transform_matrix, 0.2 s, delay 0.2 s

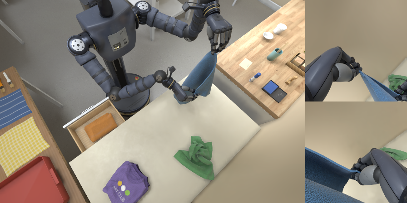R 672 128 1118, 54 80 -26, 83 -56 0, 0, tips 14 39 125, 21 54 126, 4 50 127, -12 47 122, -28 49 110. L 616 186 1365, 54 -25 -81, -73 34 -59, 0, tips 13 -50 122, 22 -51 126, 3 -46 123, -13 -47 122, -28 -49 110. Base. Camera 780 -290 1839, -29 26 -92, 63 77 2
right matrix: 0.146 0.831 0.536 0.672 0.214 -0.556 0.803 0.128 0.966 -0.002 -0.259 1.118; gripper: 0.000; thumb: 0.014 0.039 0.125; index: 0.021 0.054 0.126; middle: 0.004 0.050 0.127; ring: -0.012 0.047 0.122; little: -0.028 0.049 0.110
left matrix: -0.426 -0.728 0.537 0.616 -0.905 0.343 -0.252 0.186 -0.001 -0.593 -0.805 1.365; gripper: 0.000; thumb: 0.013 -0.050 0.122; index: 0.022 -0.051 0.126; middle: 0.003 -0.046 0.123; ring: -0.013 -0.047 0.122; little: -0.028 -0.049 0.110
base: 0.000 0.000 0.000

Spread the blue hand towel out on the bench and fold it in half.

right thumb: 0.020 0.078 0.105; index: 0.019 0.031 0.116; middle: 0.005 0.037 0.120; ring: -0.012 0.048 0.122; little: -0.027 0.050 0.110
left matrix: -0.426 -0.728 0.537 0.616 -0.905 0.343 -0.253 0.186 0.000 -0.594 -0.805 1.365; thumb: 0.020 -0.078 0.105; index: 0.019 -0.030 0.115; middle: 0.005 -0.039 0.119
